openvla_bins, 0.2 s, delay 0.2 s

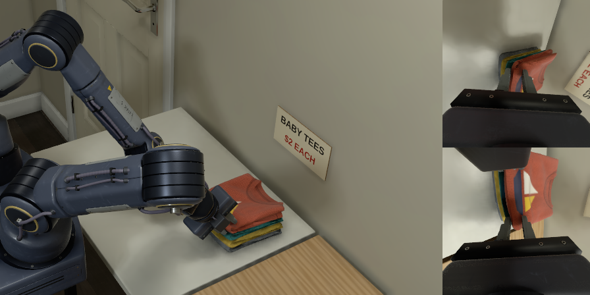R 12 176 1549, 38 37 85, 69 -72 1, 24. L -47 120 1617, 53 52 67, 69 -72 0, 24. Base. Camera 1152, 6 -80 -60

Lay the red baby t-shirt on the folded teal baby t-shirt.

127 128 127 128 127 129 63 127 128 127 128 128 128 61 128 128 128
